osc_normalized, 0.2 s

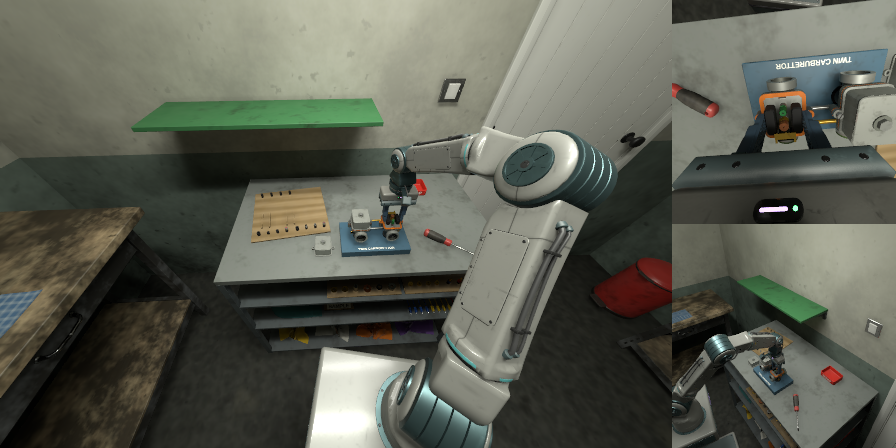R 583 39 127, 0 -1 -100, -18 98 -1, 46. Camera 3 161 672, 69 9 -72, 13 -99 0

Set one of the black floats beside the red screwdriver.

[0.000, 0.000, 0.130, 0.000, 0.000, 0.000, 0.20]
